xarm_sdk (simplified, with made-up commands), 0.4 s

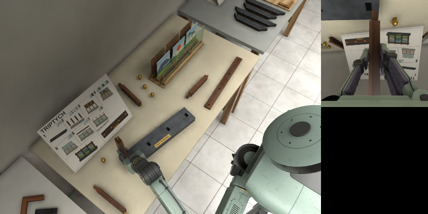R 702 260 165, 77 -18 -62, 24 97 2, 21. Base. Camera 271 558 1360, 32 -42 -85, -80 -60 0
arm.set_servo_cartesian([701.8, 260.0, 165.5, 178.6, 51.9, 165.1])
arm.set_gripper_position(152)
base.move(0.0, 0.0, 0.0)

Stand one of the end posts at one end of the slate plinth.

arm.set_servo_cartesian([693.8, 248.4, 150.1, 180.4, 59.9, 166.9])
arm.set_gripper_position(76)
base.move(0.0, 0.1, 0.0)
